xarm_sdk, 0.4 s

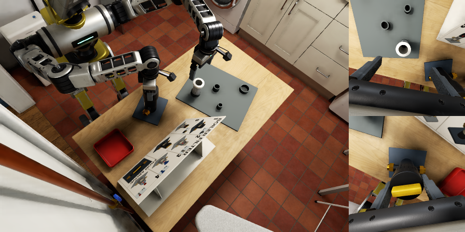R 449 94 1028, 0 0 -100, 77 -64 0, 65. L 511 314 1076, 0 1 -100, 17 -99 -1, 110. Base. Camera 855 -196 1819, -29 34 -90, 63 77 9
right.set_servo_cartesian([449.2, 94.2, 1027.7, 179.9, -0.2, 50.3])
right.set_gripper_position(501)
left.set_servo_cartesian([510.9, 314.1, 1076.4, -179.6, 0.0, 9.8])
left.set_gripper_position(850)
base.move(0.0, 0.0, 0.0)

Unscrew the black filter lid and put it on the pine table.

right.set_servo_cartesian([448.9, 94.2, 1031.5, 180.0, -0.1, 50.5])
right.set_gripper_position(425)
left.set_servo_cartesian([510.8, 314.2, 1076.5, -179.6, 0.0, 9.8])
base.move(-0.1, 0.0, 0.0)
